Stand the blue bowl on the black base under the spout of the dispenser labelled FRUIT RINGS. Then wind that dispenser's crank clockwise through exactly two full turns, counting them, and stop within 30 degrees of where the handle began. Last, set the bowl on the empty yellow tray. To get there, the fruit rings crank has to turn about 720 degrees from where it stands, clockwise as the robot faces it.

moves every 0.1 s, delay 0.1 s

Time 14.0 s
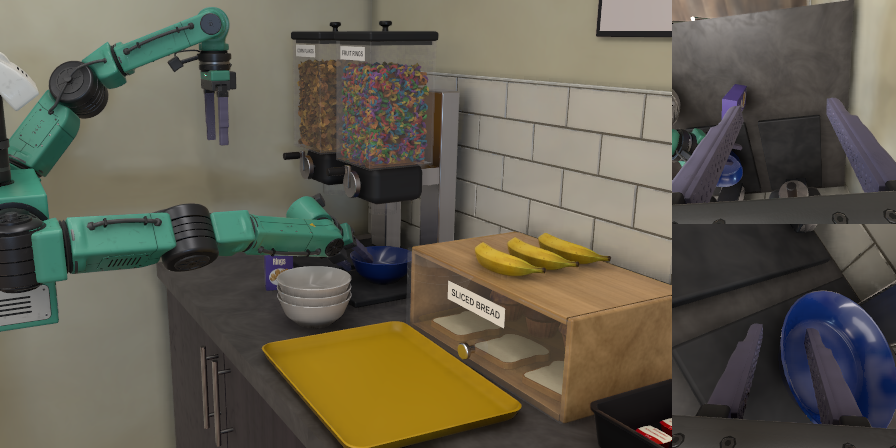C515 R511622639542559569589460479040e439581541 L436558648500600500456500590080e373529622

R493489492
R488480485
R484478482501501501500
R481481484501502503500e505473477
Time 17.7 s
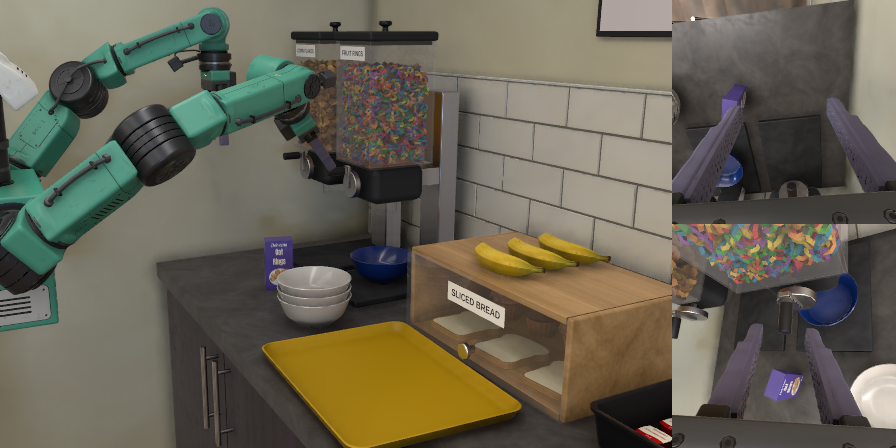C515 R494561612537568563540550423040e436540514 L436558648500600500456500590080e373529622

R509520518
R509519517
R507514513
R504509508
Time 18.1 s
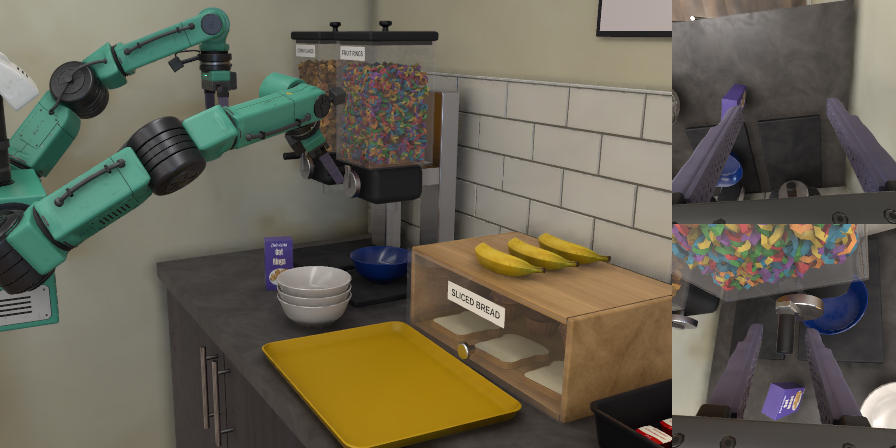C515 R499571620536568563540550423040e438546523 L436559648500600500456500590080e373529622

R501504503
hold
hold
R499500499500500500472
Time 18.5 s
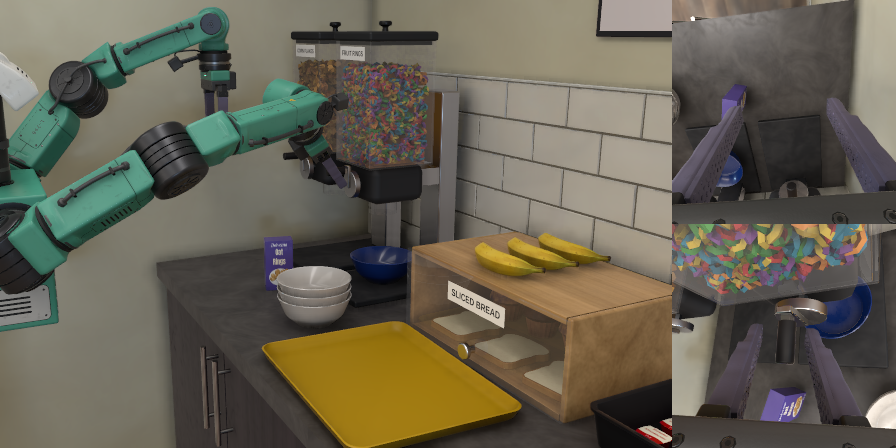C515 R500572621537568563540550423040e438547524 L436558648500600500456500590080e373529622

hold
hold
hold
hold
R498498499500500500494
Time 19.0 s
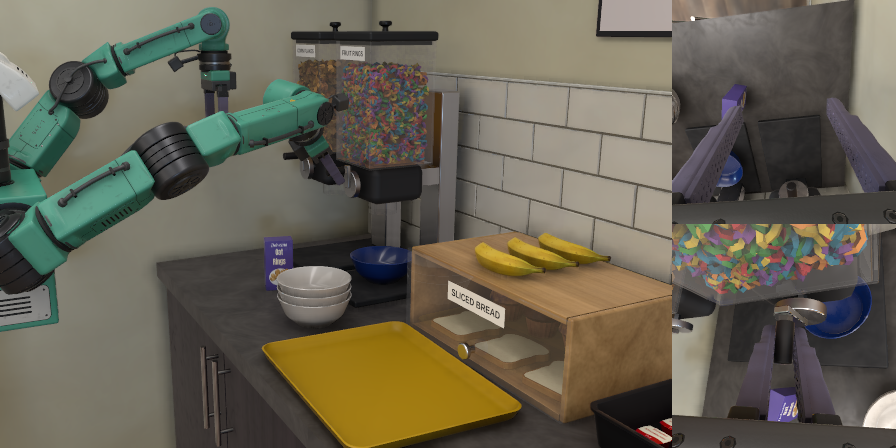C515 R500572621536568563540550423016e438547524 L436558648500600500456500590080e373529622

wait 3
R500498495
R502499491
R505502486
R508507481
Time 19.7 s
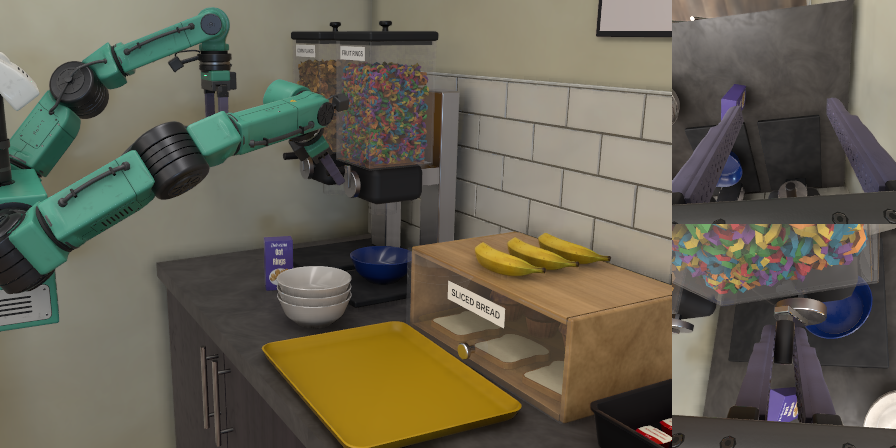C515 R500572621536568564540551424016e438547523 L436559648500600500456500590080e373529622

R508514480
R508522481
R504530488
R500534497e502504498 L500501499
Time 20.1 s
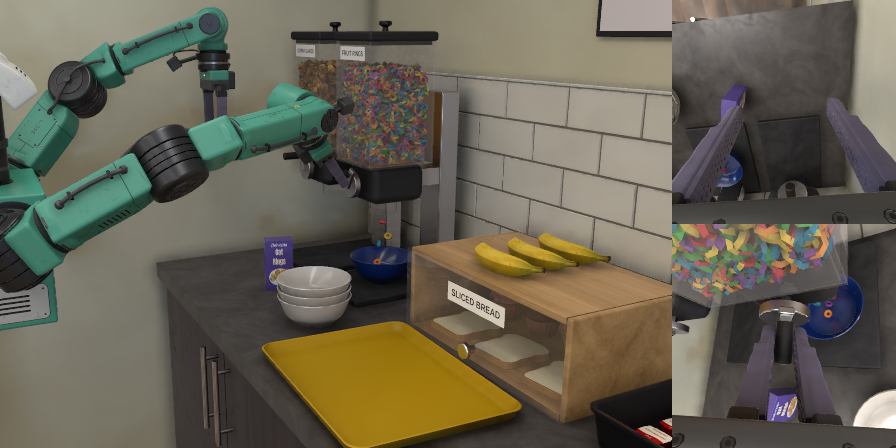C515 R502573616537566565539553425016e440548518 L436558648500600500456500590080e373529622

R496535505 L500501502
R493531511495500500506
R491526517496500499492
R489520520e502509515
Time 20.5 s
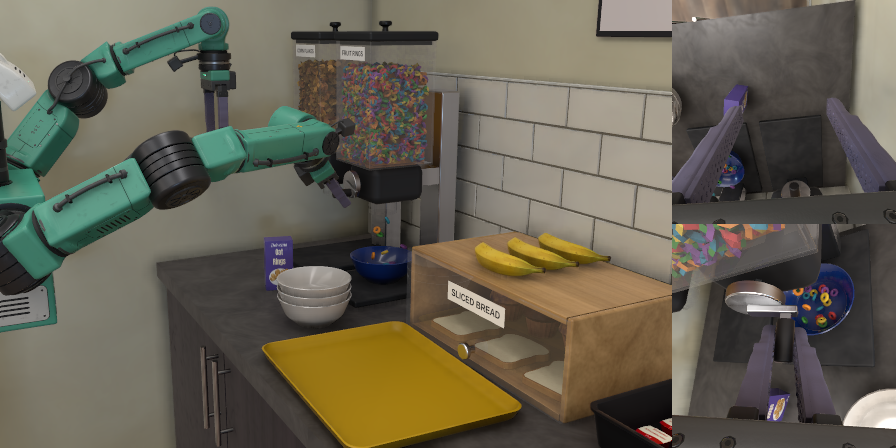C515 R502585617538567564539551424016e441550518 L436558647500600500456500590080e374529622

R489510520
R488505522498499501500
R486501526
R486493526497499500506
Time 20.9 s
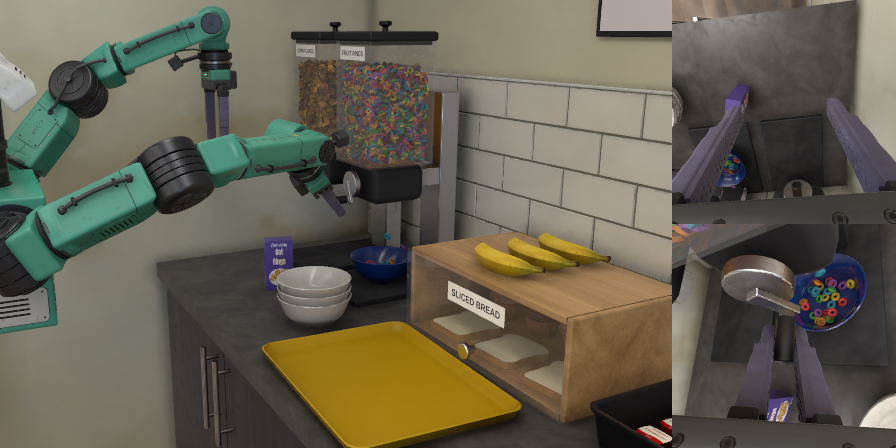C515 R499589621538567564539552424016e441551522 L437558646500600501456499590080e374529622

R488483523498499500492
R492475515499499500494
R497472503499500499500 L497499498
R500470496
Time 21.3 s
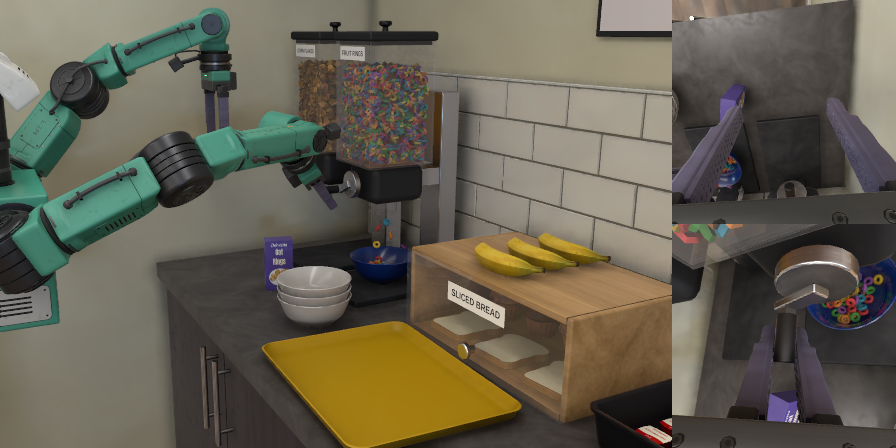C515 R496586629536569563539550423016e439551527 L436559649500600500456500590080e373529622

R503470490
R505473486
R507476483
R508479481500501499506
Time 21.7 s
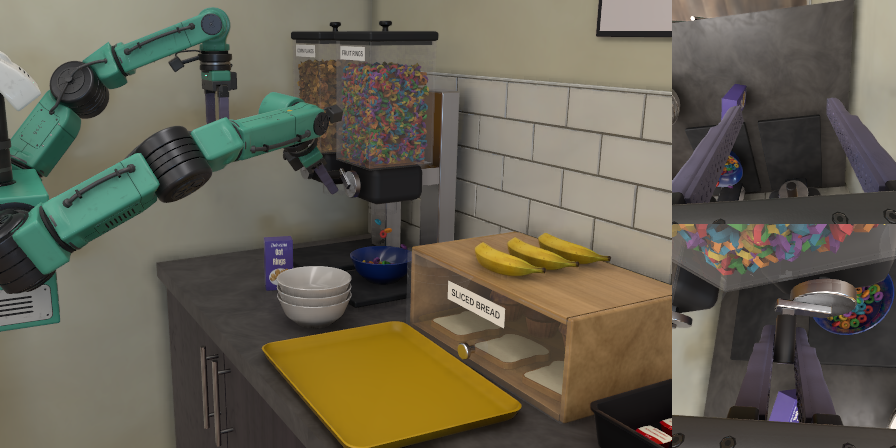C515 R497577627535568564540551424016e438549527 L436559648500600500456500590080e373529622

R509484479500501498504
R508489480
R508496480
R507502481 L498499497
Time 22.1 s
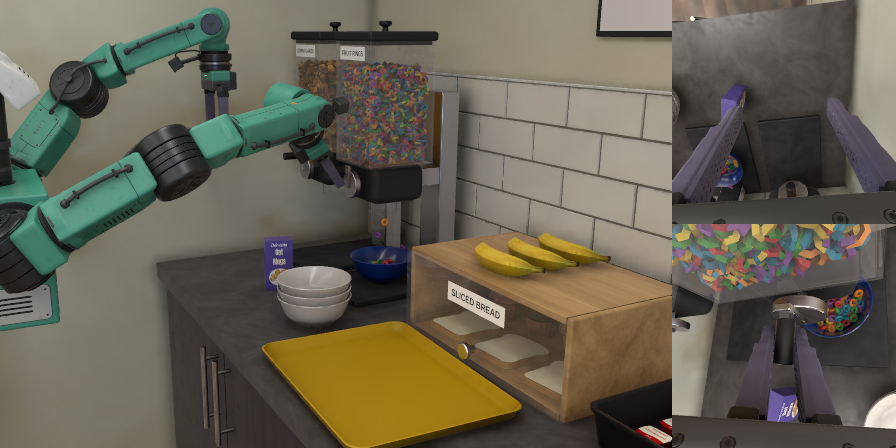C515 R500574621536569563540550423016e439548523 L436559648500600500456500590080e373529622

R508509480
R506517483
R503524488498500499506
R499530495497500500492
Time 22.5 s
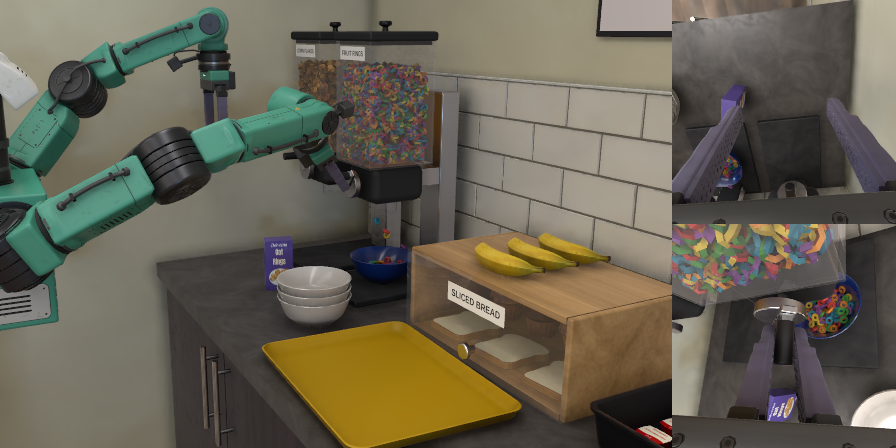C515 R502575617537567565539552424016e441549518 L436558648500600500456500590080e373529622

R495532504
R493527510
R490524516
R487526522
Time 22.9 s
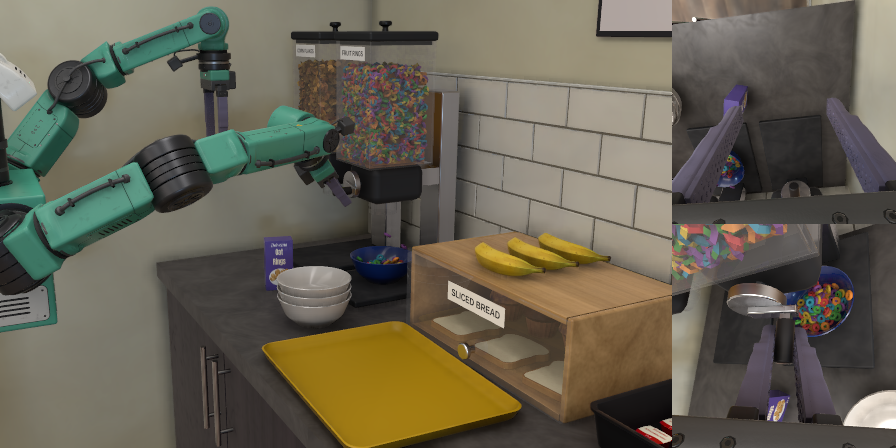C515 R503582615538566565539553424016e442551516 L436558647500600500456500590080e373529622

R485517526
R484508527496499501506 L498501505
R484498527497499501492
R486488524498499500496
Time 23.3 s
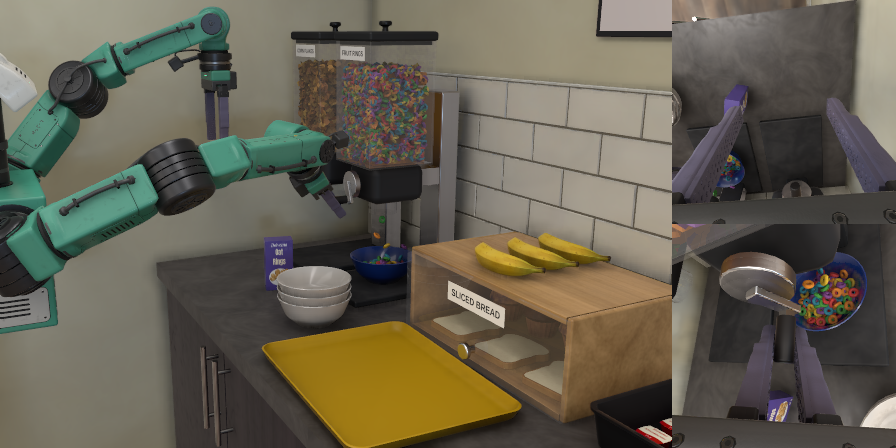C515 R500589621538567564539551423016e441552521 L436558646500600500456499590080e373529622

R491477515499499499493
R494471509
R497467502
R500472495 L497499498
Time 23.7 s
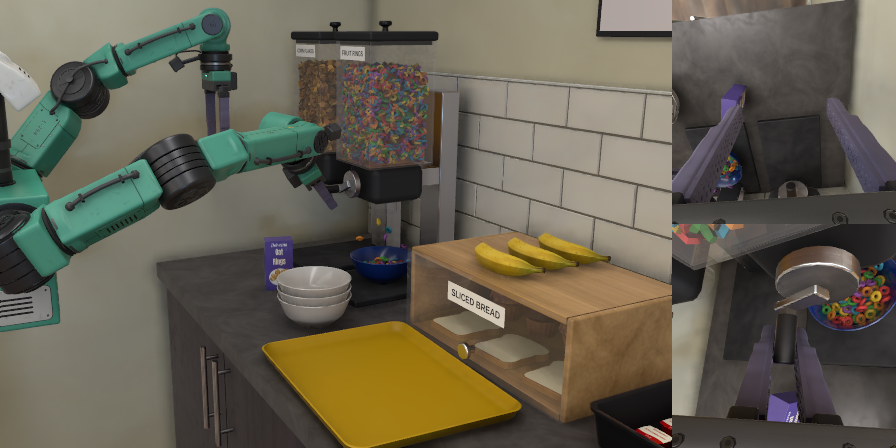C515 R496585629536568564540551424016e439551527 L436559648500600500456500590080e373529622

R503467489500501498500 L498499496
R505470484 L497499497
R507475481
R507479479500501499506
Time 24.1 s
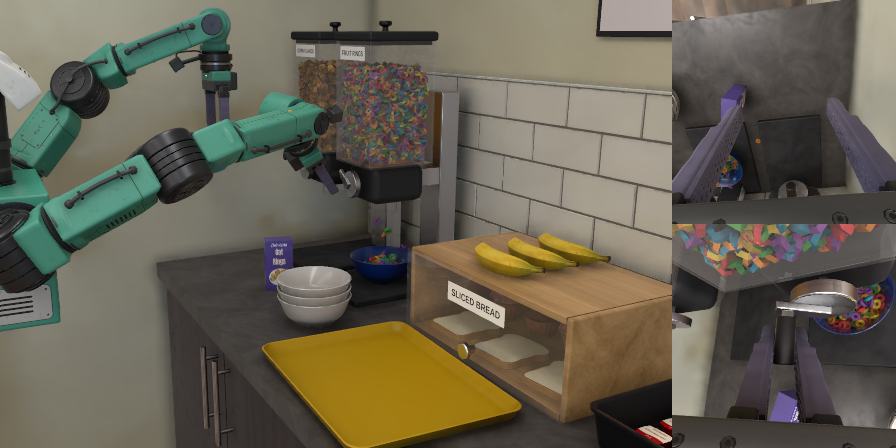C515 R497577627536569563539551423016e438549527 L436559648500600500456500590080e373529622

R508482479500501498492
R506488483
L497499497
L497499498
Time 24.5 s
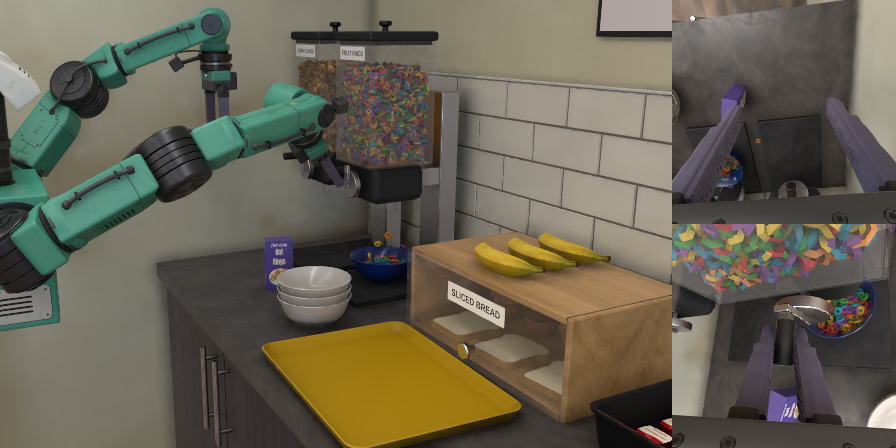C515 R499574622536568564540551423016e439548524 L436559648500600500456500590080e373529622

hold
hold
R501492492500501499504
hold
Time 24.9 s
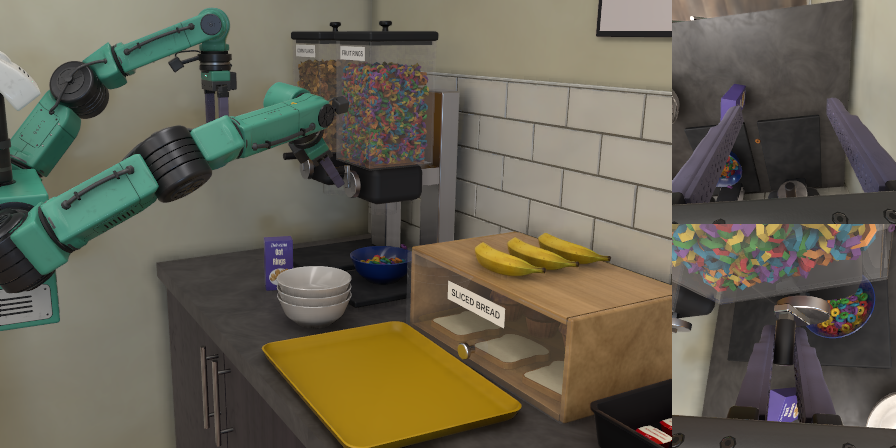C515 R499574622536568563540550423016e439548524 L436559648500600500456500590080e373529622

hold
R500495495500500500524
R498497498
R495499497
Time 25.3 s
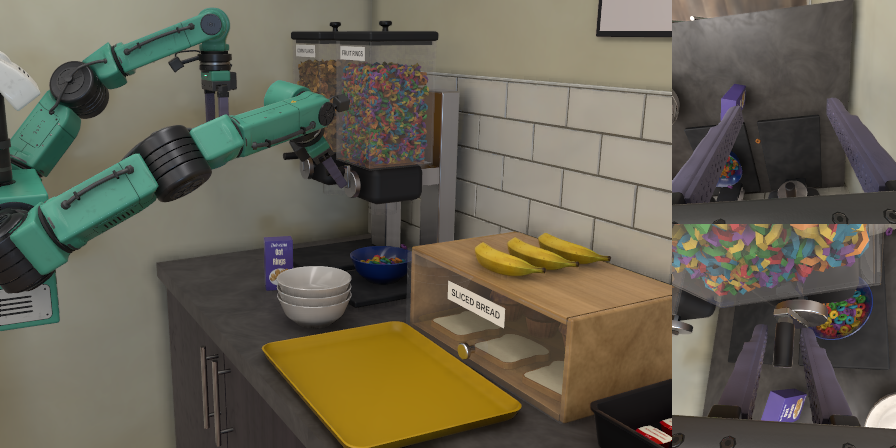C515 R500572621536568564540551423040e439548524 L436558648500600500456500590080e373529622

R495493492
R493484485 L499500500
R490479479
R488483480499498497500e495487481
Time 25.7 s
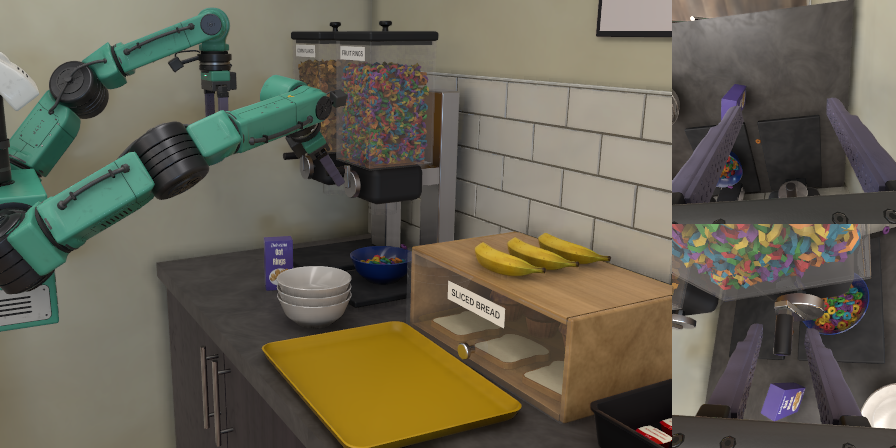C515 R498569618536568563540550423040e438546520 L436559648500600500456500590080e373529622

R487492486497495494500e495489483
R485503492496492491500 L499500500
R484512497495490489500
R486518501494490488500
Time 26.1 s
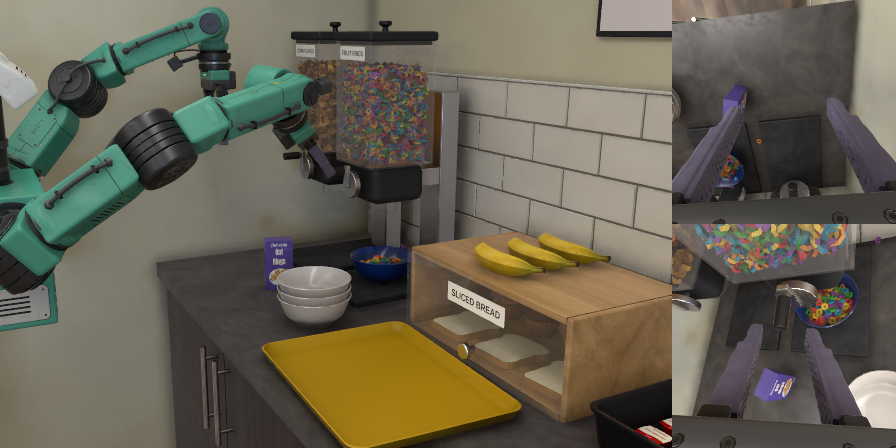C515 R493566612538567564549544425040e437541511 L436558647500600500456500590080e373529622

R490521503494490487500
R495523506494489487500
R500524508494489488500
R504525509494490488500
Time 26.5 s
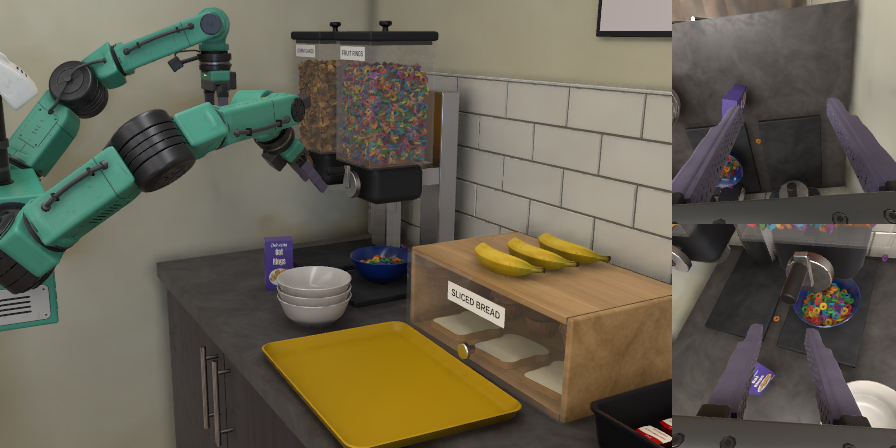C515 R489575614540565564568526431040e437541508 L436558648500600500456500590080e373529622

R505525509495490487500
R505525510495489487500
R505525510494489487500
R505526510494490487500
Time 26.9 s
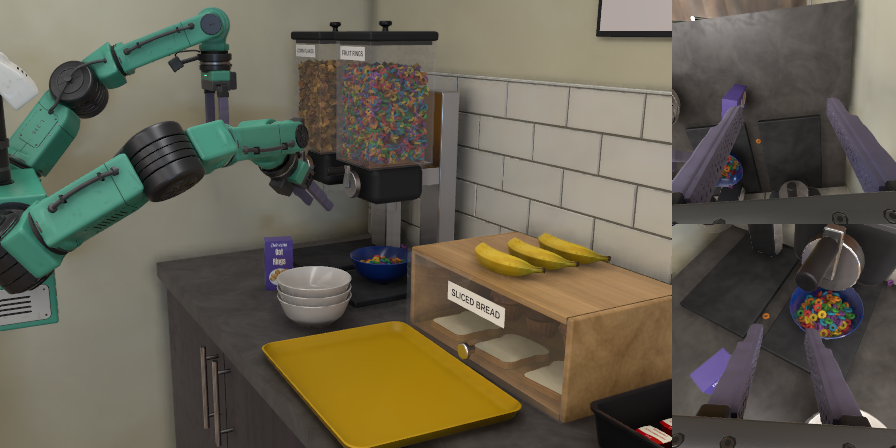C515 R491586618542563566581506442040e440546511 L436558648500600500456500590080e373529622

R505527510495490487500
R506527511495490487500
R508527512495490487500
R511526513495489487500
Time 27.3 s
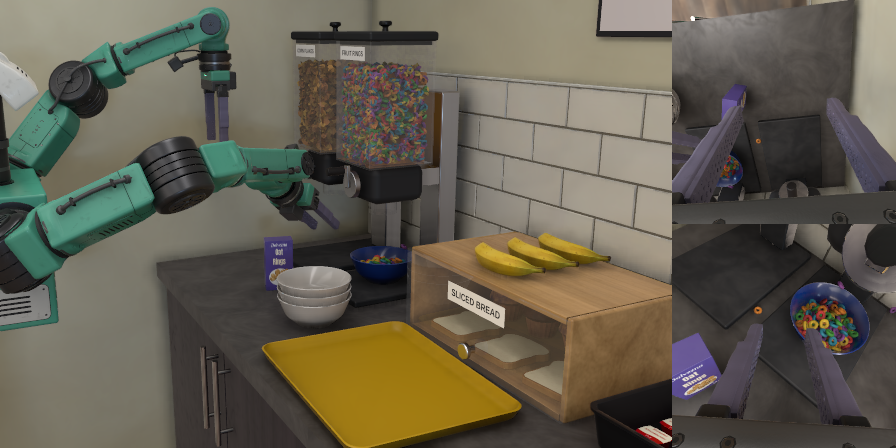C515 R494599623544560567588485456040e442552516 L436558648500600500456500590080e373529622

R515523513495489487500
R518518513495491488500
R519514512495492489500
R516512510497494493500
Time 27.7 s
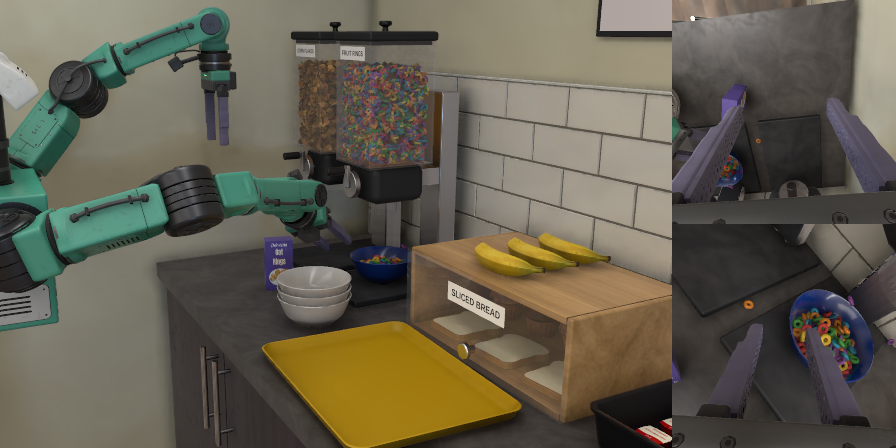C515 R502610630544557569589463474040e445566524 L436558648500600500456500590080e373529622

R511510508499497496500
R505506505
hold
hold
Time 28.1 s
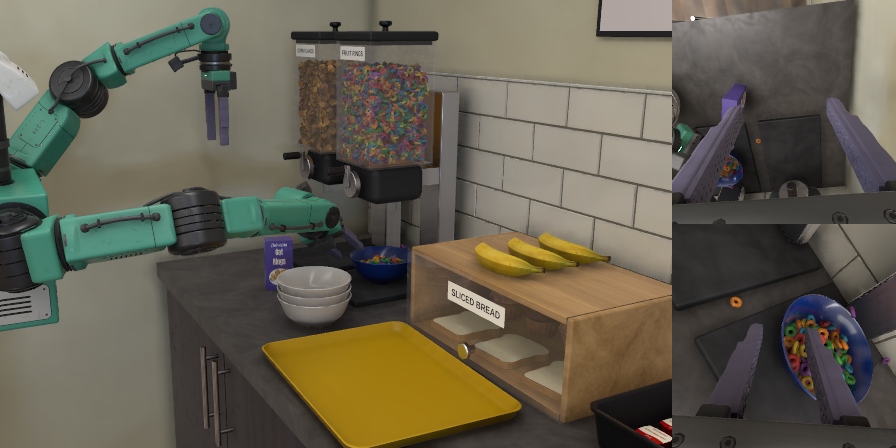C515 R506614633544556570588458479040e445572528 L436558648500600500456500590080e373529622

hold
hold
hold
R503505504
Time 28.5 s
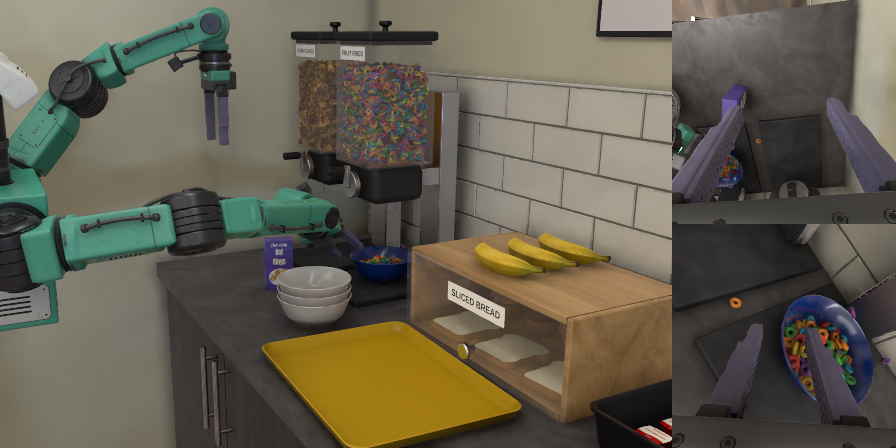C515 R506614633544556570588458478040e445572528 L436558648500600500456500590080e373529622

R507512508
R507514509
R505512508
R503509506
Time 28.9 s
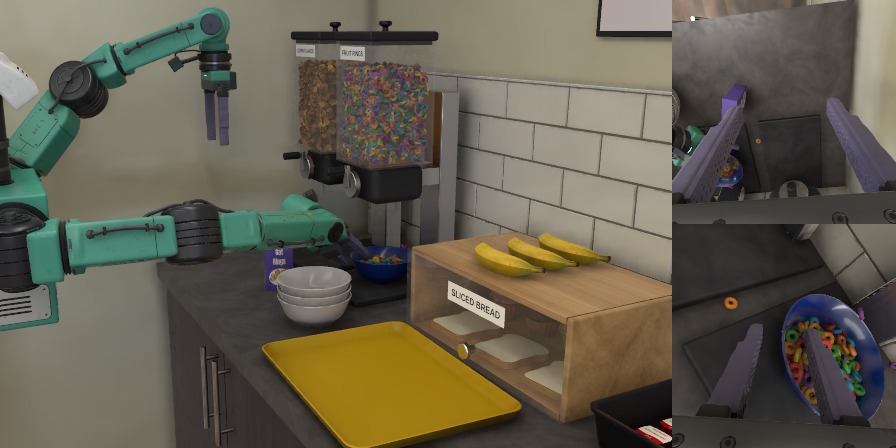C515 R509620638544556570588458478040e442579535 L436558648500600500456500590080e373529622

R502506504
R501502501
hold
hold
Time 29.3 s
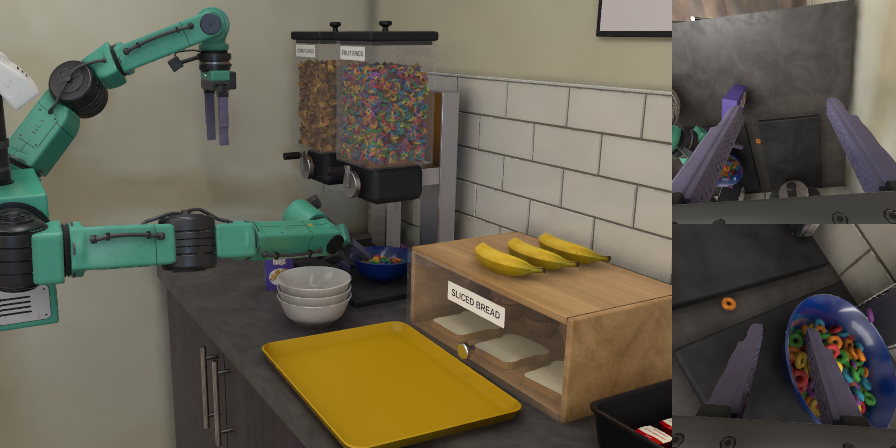C515 R510622639544556570588458478040e440582539 L436558648500600500456500590080e373529622

R498499498500500500460
hold
hold
hold
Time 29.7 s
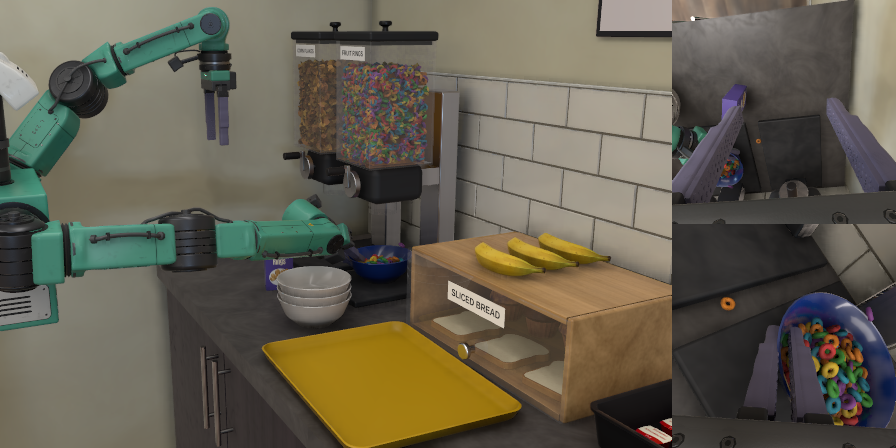C515 R510622639544556570588458478009e440582539 L436558648500600500456500590080e373529622

R499499499
R499495499
R499490499
R499484499
